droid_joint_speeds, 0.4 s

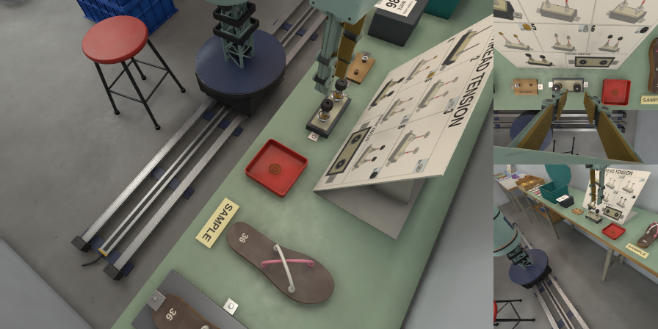R joints 39 44 98 0 38 149, 664 -509 929, 1 -1 -100, -14 -99 1, 45. Torso joints 146. Camera 792 -947 1381, -31 34 -89, 82 56 -7

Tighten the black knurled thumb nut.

[0.00, -0.21, 0.17, 0.00, 0.04, 0.00, 0.74, 0.000]
